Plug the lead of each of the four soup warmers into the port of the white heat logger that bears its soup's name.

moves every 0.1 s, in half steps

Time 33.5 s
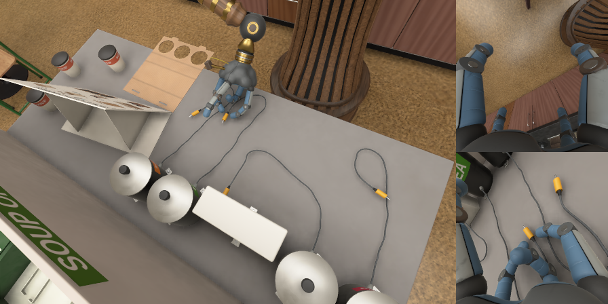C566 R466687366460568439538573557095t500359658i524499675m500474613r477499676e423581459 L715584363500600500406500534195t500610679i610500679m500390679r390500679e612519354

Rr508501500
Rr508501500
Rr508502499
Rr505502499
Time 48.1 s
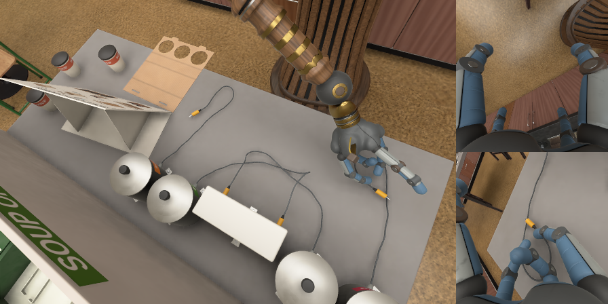C566 R571680300542569440461573556095t500359658i517500678m500474613r482500679e480570400 L715585363500600500406500534195t500610679i610500679m500390679r390500679e612519354

hold
R501500504
hold
hold
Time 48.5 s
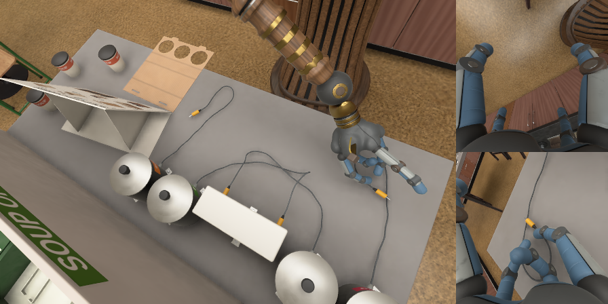C566 R571680300542569440461573556095t500359658i517500678m500474613r482500679e480570400 L715585363500600500406500534195t500610679i610500679m500390679r390500679e612519354

R499498496500496500500
R500500488500490500500
R501504482498484500500
R501508480500480500500
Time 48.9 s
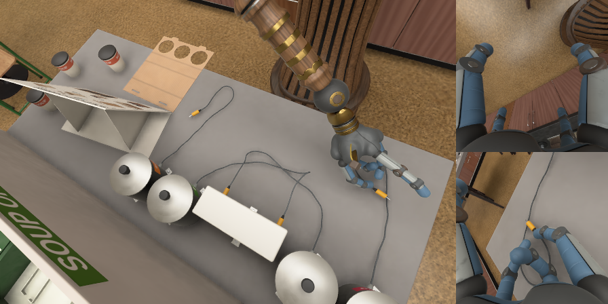C566 R572682297547568444456573552095t500359658i517500678m500474613r482500679e484568398 L715585363500600500406500534195t500610679i610500679m500390679r390500679e612519354

R501508480500478498500
R501508480500480498500
R502514488500486500500
R503514494
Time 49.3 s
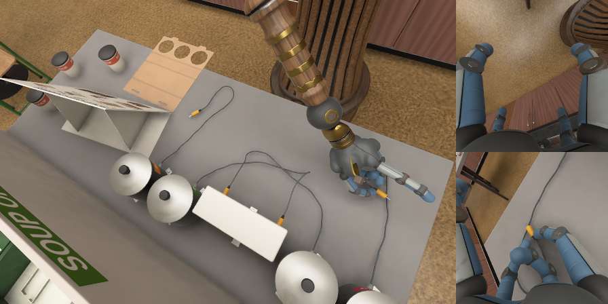C566 R573684293554568450451573547095t500359658i517500678m500474613r482500679e494565395 L715585363500600500406500534195t500610679i610500679m500390679r390500679e612519354

R500514500
R500508502
R498504502
R499502504
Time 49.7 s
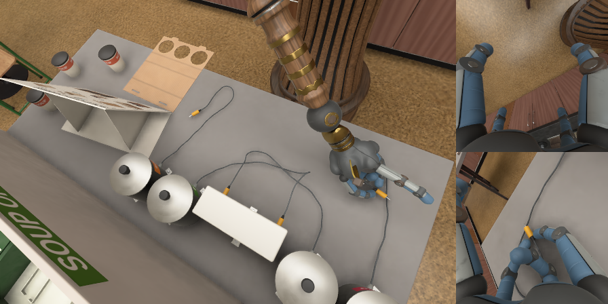C566 R573686292554568450450573546095t500359658i517499678m500474613r483499678e496567395 L715585363500600500406500534195t500610679i610500679m500390679r390500679e612519354

R499502504i500501501
Rr500501501
Ri501502502r500502502
Ri501503502r500503502
Ri491502498r509503498
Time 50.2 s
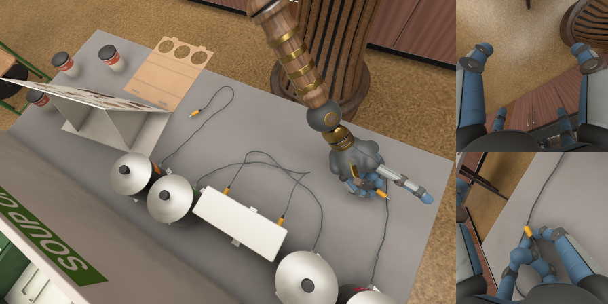C566 R573686292554568450450573546095t500359658i516499679m500474613r484499680e496567395 L715585363500600500406500534195t500610679i610500679m500390679r390500679e612519354

Ri483501490r517502490
Ri485501491r515502491
Ri493501495r507502495
Ri495502497r505502497
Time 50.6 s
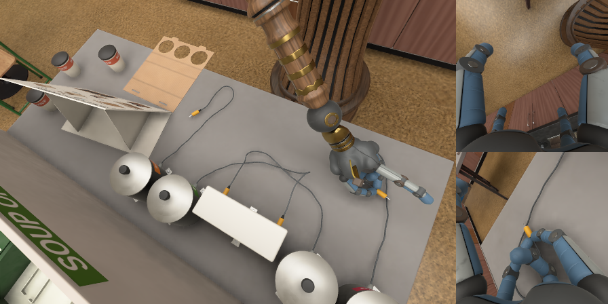C566 R573686292554568450450573546095t500359658i510500676m500474613r490500677e496568395 L715585363500600500406500534195t500610679i610500679m500390679r390500679e612519354

Ri496502497r504502498
Rr503502498
hold
hold
hold
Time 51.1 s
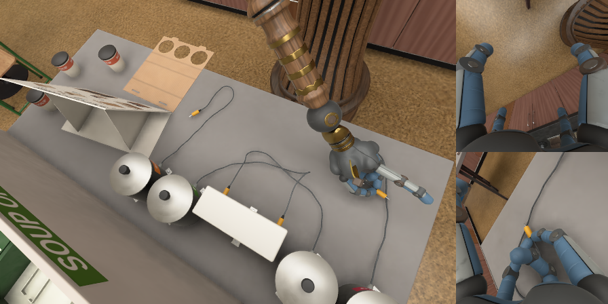C566 R573686292554568450450573546095t500359658i510500676m500474613r489500677e496568395 L715585363500600500406500534195t500610679i610500679m500390679r390500679e612519354

Ri484500490r516500490
hold
Ri485500490
hold
Rr514501491
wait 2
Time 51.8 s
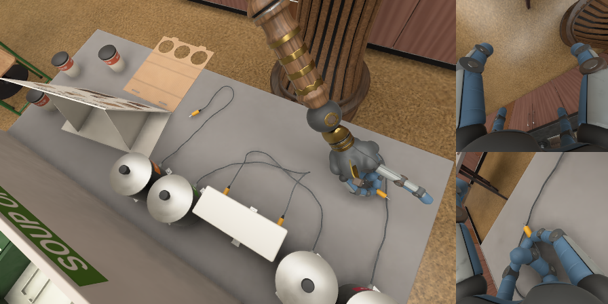C566 R573686292554568450450573547095t500359658i510499676m500474613r490499676e496568395 L715585363500600500406500534195t500610679i610500679m500390679r390500679e612519354

hold
hold
R497482505
R495464505
R484448504500506500500
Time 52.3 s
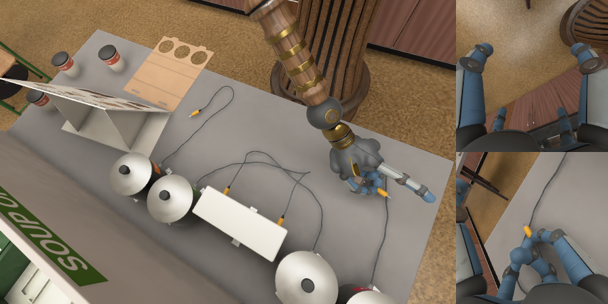C566 R572682292553568450450573547095t500359658i510500676m500474613r490500676e494565395 L715585363500600500406500534195t500610679i610500679m500390679r390500679e612519354

R473440508500516498500
R455442510501526496500
R445452512501532496500
R443464512501536496500
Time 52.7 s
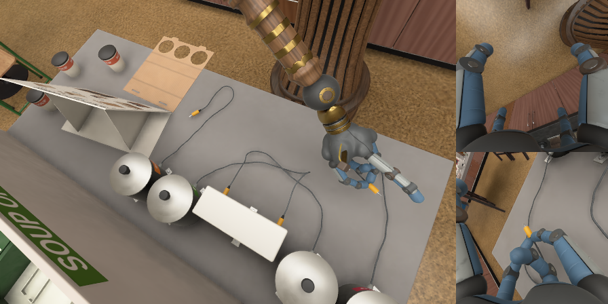C566 R562670293543567440463574556095t500359658i510500676m500474613r490500676e480559398 L715584363500600500406500534195t500610679i610500679m500390679r390500679e612519354

R445472512501536496500e438534531
R447478509501536494500
R447482507501538494500
R447488507501538496500
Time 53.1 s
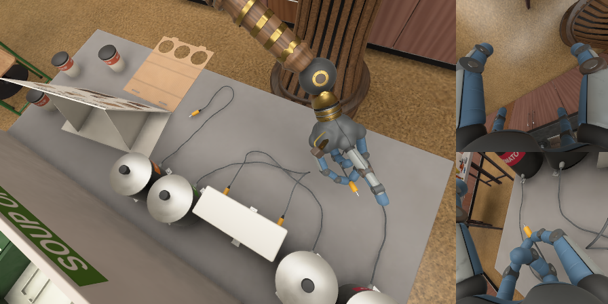C566 R550666295528567431484574565095t500359658i510500676m500474613r490500676e466566406 L715585363500600500406500534195t500610679i610500679m500390679r390500679e612519354

R447490507501536496500
R449492507501536496500
R449494507501538496500
R448496505499538496500
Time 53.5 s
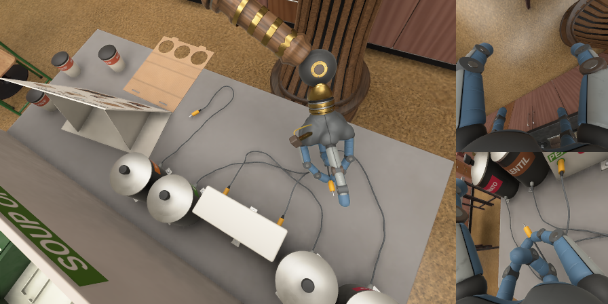C566 R539665295512568427502573568095t500359658i510500676m500474613r490500676e461572411 L715585363500600500406500534195t500610679i610500679m500390679r390500679e612519354

R448496503499538496500
R446498502501538496500
R443498500502538498500
R439498498502538498500
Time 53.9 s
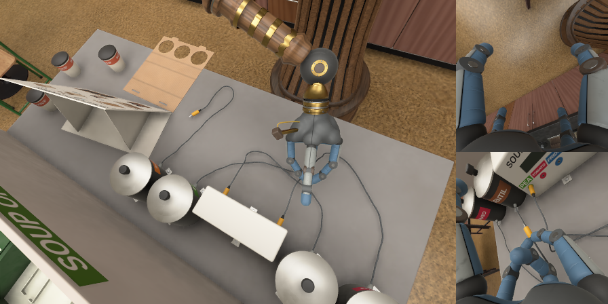C566 R525665295491568428527572564095t500359658i510500676m500474613r490500676e460577413 L715585363500600500406500534195t500610679i610500679m500390679r390500679e612519354

R437500497501536496500
R430504488501536496500
R427506480502536498500
R433512471502524498500
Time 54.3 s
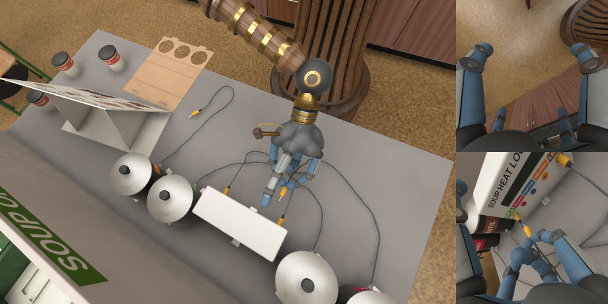C566 R509666292475570433545570556095t500359658i510500676m500474613r490500676e461581413 L715585363500600500406500534195t500610679i610500679m500390679r390500679e612519354

R445516465500510500500
R459518469
R476518475
R486514484
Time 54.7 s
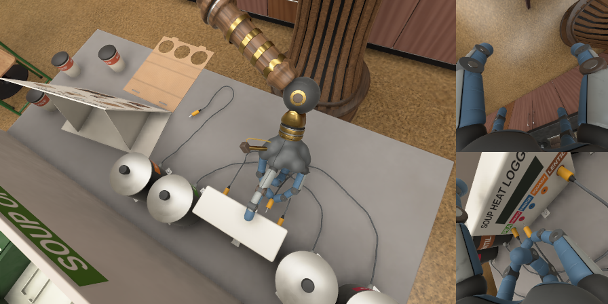C566 R501671285473570434546570555095t500359658i510500676m500474613r490500676e464582412 L715585363500600500406500534195t500610679i610500679m500390679r390500679e612519354

R493510491
R495504497
R498502500
hold
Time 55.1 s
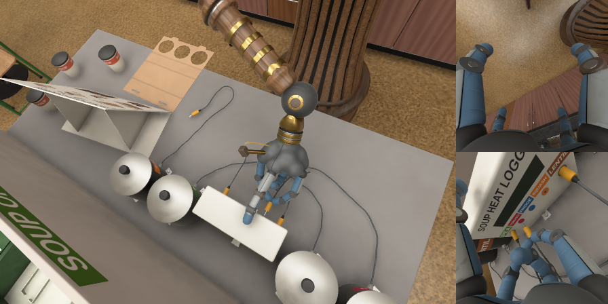C566 R500672283473570434546570555095t500359658i510500676m500474613r490500676e466583412 L715585363500600500406500534195t500610679i610500679m500390679r390500679e612519354

hold
hold
R495498497498500500500
R492500489496500503500
R492500489e517498490
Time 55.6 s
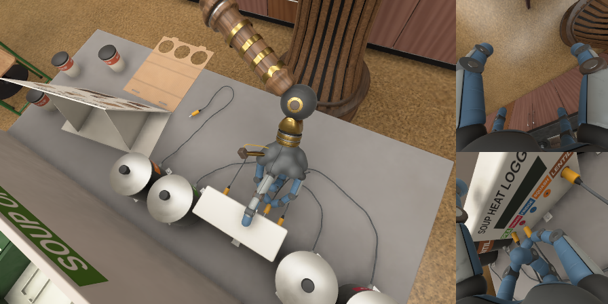C566 R500673282473569433545571554095t500359658i510500676m500474613r490500676e466584411 L715585363500600500406500534195t500610679i610500679m500390679r390500679e612519354

R495498493
R493496493
R493496493
R491496493
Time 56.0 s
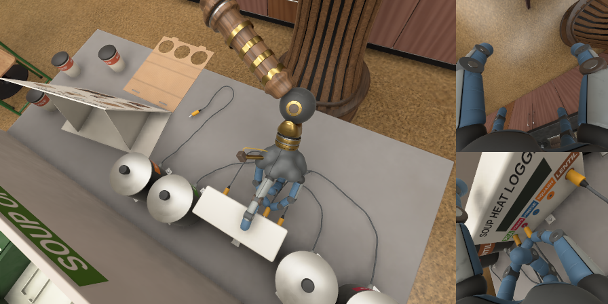C566 R498672279473569433545571554095t500359658i510501676m500474613r490501676e468583410 L715585363500600500406500534195t500610679i610500679m500390679r390500679e612519354

R491498491
R491498491
R491496491
R488494488
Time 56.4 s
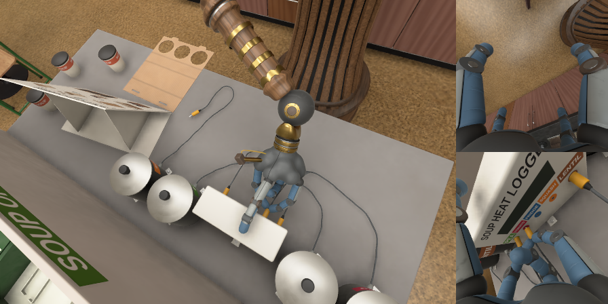C566 R498672278473569433545571554095t500359658i510504676m500474613r490504676e469583410 L715585363500600500406500534195t500610679i610500679m500390679r390500679e612519354

R488494486
R486496486498500500500
R488496488
R488496490i485494490
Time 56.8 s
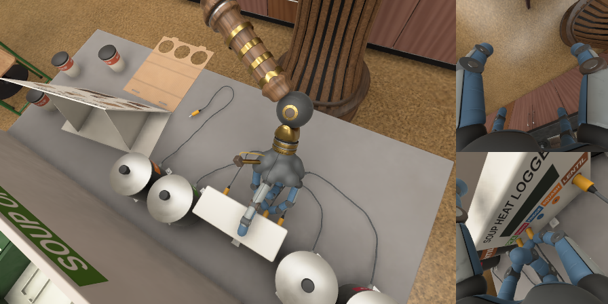C566 R497671277473569433545571555095t500359658i510506675m500474613r491506676e470583409 L715584363500600500406500534195t500610679i610500679m500390679r390500679e612519354

R488496490r513494492
Rr513493492
Ri485494491r513494492
R489498493
R494500501
R499502508
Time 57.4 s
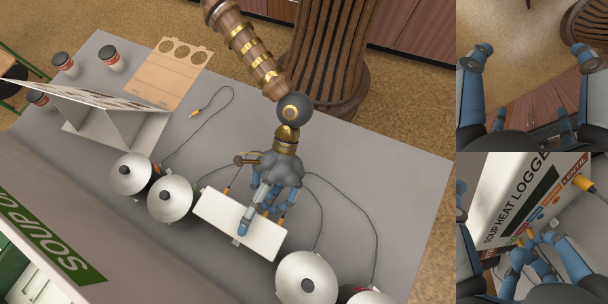C566 R497672277473569433545571555095t500359658i510505675m500474613r491505676e469583409 L715585363500600500406500534195t500610679i610500679m500390679r390500679e612519354

R501504510
R501502508
R499498506i485499491
R499498506r513500492
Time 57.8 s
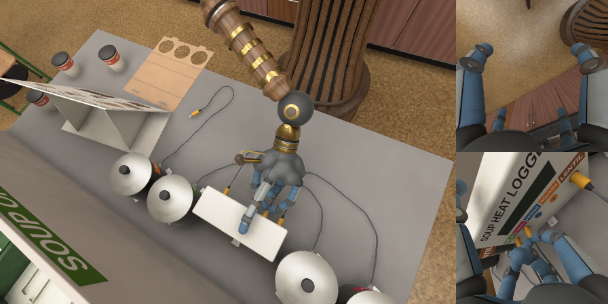C566 R497672278473568432545571554095t500359658i510501676m500474613r490501676e469583410 L715585363500600500406500534195t500610679i610500679m500390679r390500679e612519354

hold
Rr514500491
hold
Ri486501491
Ri508500501r492500501
hold
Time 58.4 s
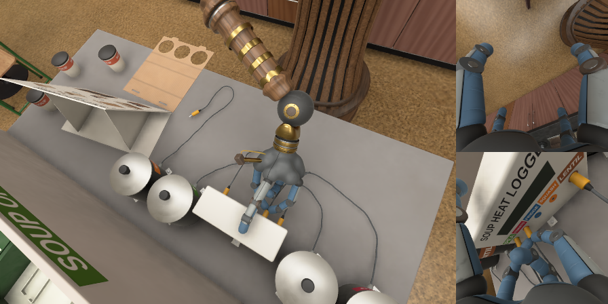C566 R497672278473568432545571554095t500359658i511501675m500474613r488501676e468583410 L715585363500600500406500534195t500610679i610500679m500390679r390500679e612519354

Ri508500501r492500501
Ri509500502r493500500
Ri503500502r498500501
Ri500500502r500500502
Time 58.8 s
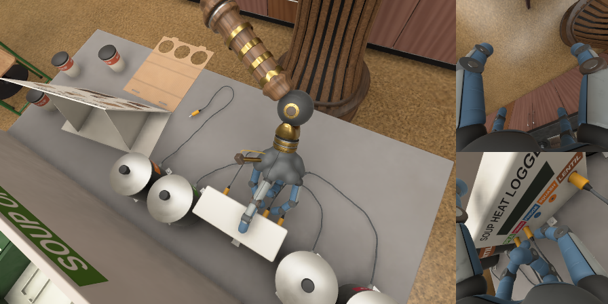C566 R497672278473568432545571554095t500359658i520501678m500474613r481501677e468583410 L715585363500600500406500534195t500610679i610500679m500390679r390500679e612519354

Rr502500502
hold
hold
hold
R504486512
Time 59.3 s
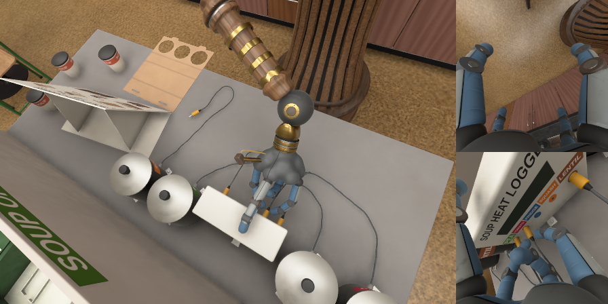C566 R497672278473568432545571554095t500359658i518501679m500474613r483501679e468583410 L715585363500600500406500534195t500610679i610500679m500390679r390500679e612519354

R510474525
R512468543
R509472561e460486520
R498482583502504500500
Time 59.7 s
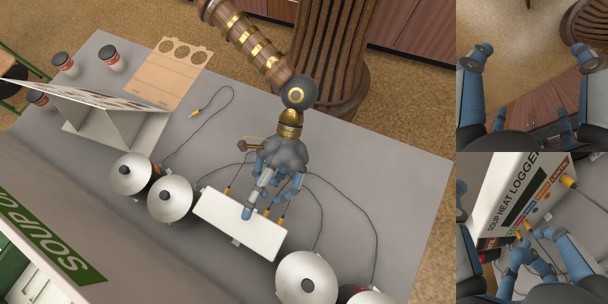C566 R500668285473568432545571554095t500359658i518501679m500474613r483501679e461581413 L715585363500600500406500534195t500610679i610500679m500390679r390500679e612519354

R483492597502508502500
R467502599503512504500
R455506597505514503500
R448508592505516503500
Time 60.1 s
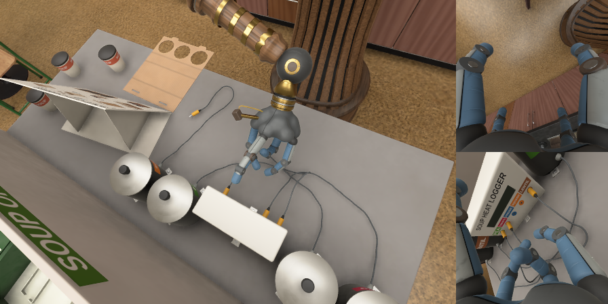C566 R494666307467569435548571551095t500359658i518501678m500474613r483501679e449582423 L715585363500600500406500534195t500610679i610500679m500390679r390500679e612519354

R444510591505516503500e459504542
R442510589505518505500e463502539
R437508586505518505500e465504541
R437512586505520505500e468508543
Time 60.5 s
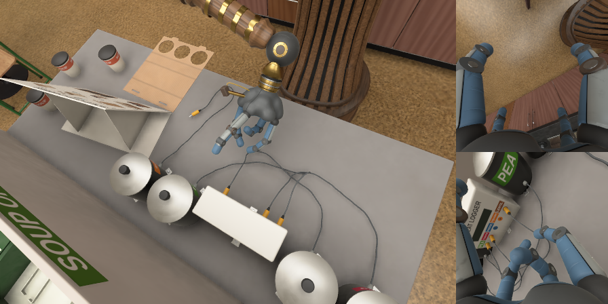C566 R481668326457569442552572547095t500359658i518501678m500474613r483501679e439583434 L715585363500600500406500534195t500610679i610500679m500390679r390500679e612519354

R435512586505520505500e470508543
R435514586505520505500e470506543
R433514584505520505500e472508544
R435514584505520505500
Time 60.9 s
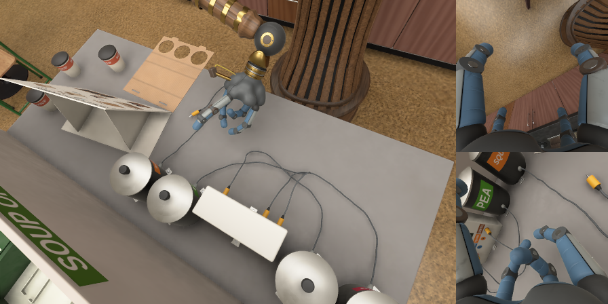C566 R467671345448569450556572541095t500359658i518501678m500474613r483501679e432584444 L715585363500600500406500534195t500610679i610500679m500390679r390500679e612519354

R435518584505518505500
R437520584505516505500
R439520581505516503500
R447520572503514504500
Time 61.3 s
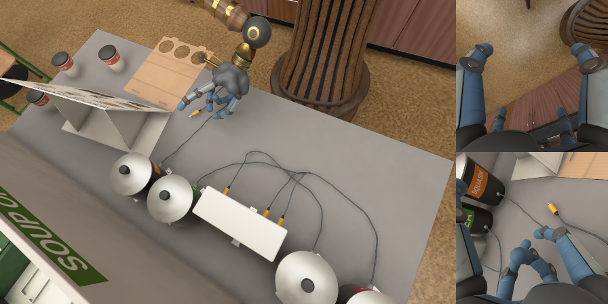C566 R455675361441569458558573537095t500359658i518501678m500474613r483501679e425585457 L715584363500600500406500534195t500610679i610500679m500390679r390500679e612519354

R460520560502510502500
R472516546502506502500
R479512535
R485508524
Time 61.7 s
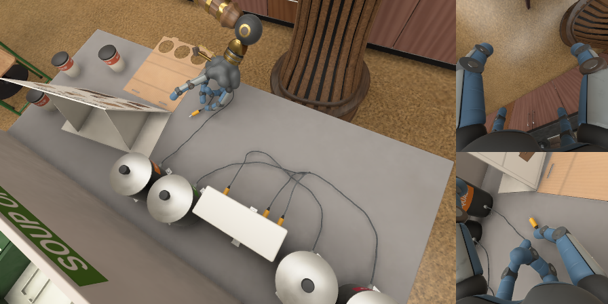C566 R446679373437568462559573534095t500359658i518501678m500474613r483501679e422586465 L715584363500600500406500534195t500610679i610500679m500390679r390500679e612519354

R490504516
R497502510
hold
R500500502
